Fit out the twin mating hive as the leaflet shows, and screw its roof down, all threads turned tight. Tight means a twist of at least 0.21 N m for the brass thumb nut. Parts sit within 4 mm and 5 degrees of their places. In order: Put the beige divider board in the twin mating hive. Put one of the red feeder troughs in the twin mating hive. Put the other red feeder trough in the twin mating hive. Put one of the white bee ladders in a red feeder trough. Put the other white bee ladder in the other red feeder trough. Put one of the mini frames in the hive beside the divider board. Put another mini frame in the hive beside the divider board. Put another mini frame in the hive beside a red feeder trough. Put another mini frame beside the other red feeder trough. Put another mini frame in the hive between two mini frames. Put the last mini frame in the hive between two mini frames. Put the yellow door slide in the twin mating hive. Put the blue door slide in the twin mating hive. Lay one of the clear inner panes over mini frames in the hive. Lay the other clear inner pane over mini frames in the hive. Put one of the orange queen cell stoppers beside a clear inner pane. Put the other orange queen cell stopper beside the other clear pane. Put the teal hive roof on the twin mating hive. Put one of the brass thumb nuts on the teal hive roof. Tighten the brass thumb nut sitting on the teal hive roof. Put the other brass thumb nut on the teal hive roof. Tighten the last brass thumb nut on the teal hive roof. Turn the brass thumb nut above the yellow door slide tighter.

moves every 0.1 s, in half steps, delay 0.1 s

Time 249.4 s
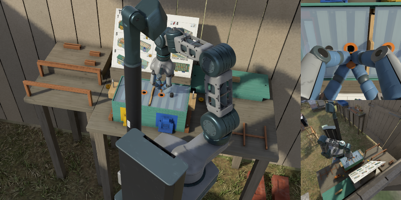C545 R516757530500600500445500583009t500487656i514500657m500515657r486500657e559676474

R500502500
R502516501
R503532502
R502540501
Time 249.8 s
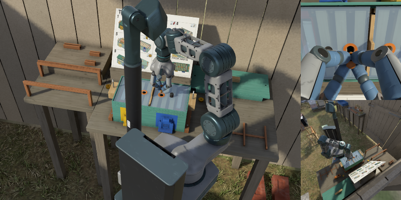C545 R516759530500600500445500583009t500487656i514500657m500515657r486500657e558676474

R503540500
R501534498e497510508
R500526500e495510506
R500514500e496504505
